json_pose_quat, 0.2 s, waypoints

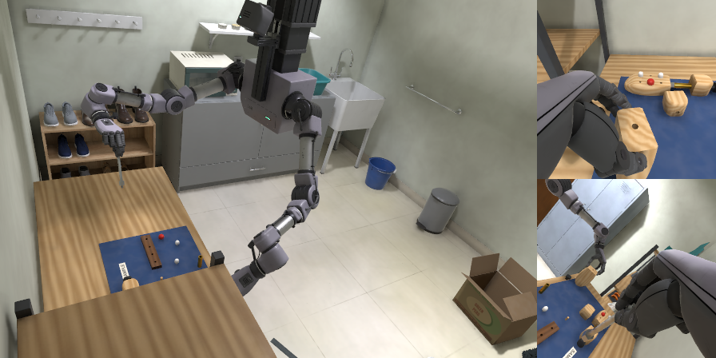R 673 -131 411, 10 47 -88, -15 88 46, 0, tips 15 40 124, 21 54 125, 5 55 125, -12 43 56, -28 40 51. L 583 457 164, 9 -53 -85, -98 -18 1, 60, tips 15 -13 125, 24 -88 126, 5 -89 125, -14 -85 122, -31 -62 109. Base. Camera 1201 1080 1200, -64 -54 -54, -72 67 18
{"right": {"position": [0.673, -0.131, 0.411], "rotation": [0.065, -0.062, 0.967, 0.240], "gripper": 0.000, "thumb": [0.015, 0.040, 0.124], "index": [0.021, 0.054, 0.125], "middle": [0.005, 0.055, 0.125], "ring": [-0.012, 0.043, 0.056], "little": [-0.028, 0.040, 0.051]}, "left": {"position": [0.583, 0.457, 0.164], "rotation": [0.180, 0.739, -0.614, 0.212], "gripper": 0.060, "thumb": [0.015, -0.013, 0.125], "index": [0.024, -0.088, 0.126], "middle": [0.005, -0.089, 0.125], "ring": [-0.014, -0.085, 0.122], "little": [-0.031, -0.062, 0.109]}, "base": [0.000, 0.000, 0.000]}

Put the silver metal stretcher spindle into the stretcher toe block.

{"right": {"thumb": [0.015, 0.059, 0.117], "index": [0.020, 0.046, 0.122], "middle": [0.005, 0.041, 0.118]}, "left": {"position": [0.585, 0.434, 0.161], "rotation": [0.128, 0.751, -0.627, 0.164], "gripper": 0.046, "thumb": [0.018, -0.042, 0.119], "index": [0.022, -0.068, 0.124], "middle": [0.005, -0.081, 0.124], "ring": [-0.015, -0.085, 0.122], "little": [-0.032, -0.062, 0.110]}}
